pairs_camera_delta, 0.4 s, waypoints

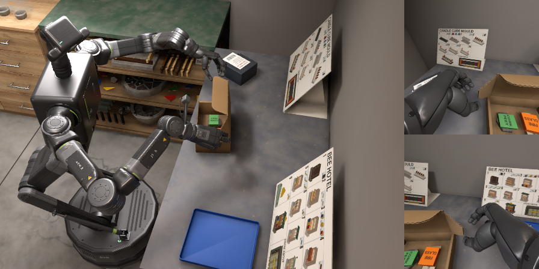R 59 8 1429, 32 15 93, 92 19 -35, 37, tips 15 19 124, 21 70 126, 7 72 125, -10 40 62, -22 40 56. L 62 -249 1656, 31 92 26, -93 35 -14, 37, tips 15 -21 125, 18 -75 125, 3 -72 125, -12 -69 121, -28 -73 110. Base. Camera 1250, -2 -66 -75

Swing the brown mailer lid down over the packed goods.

R: position x=+33 y=+4 z=-6 rotation rx=-8.3 ry=-10.0 rz=-9.3 grip=+7 thumb thumb_x=+0 thumb_y=-3 thumb_z=+0 index index_x=+2 index_y=+6 index_z=+0 middle middle_x=+0 middle_y=+4 middle_z=+0 ring ring_x=+0 ring_y=+0 ring_z=+3 little little_x=+0 little_y=+0 little_z=+2 | L: position x=+32 y=-6 z=+4 rotation rx=+8.6 ry=+8.3 rz=+11.1 grip=+7 thumb thumb_x=+0 thumb_y=+4 thumb_z=+0 index index_x=+2 index_y=-3 index_z=+0 middle middle_x=+1 middle_y=-4 middle_z=+0 ring ring_x=+0 ring_y=-8 ring_z=+1 little little_x=+0 little_y=-6 little_z=-1 | base forward=+0 left=+0 turn_left=+0.0
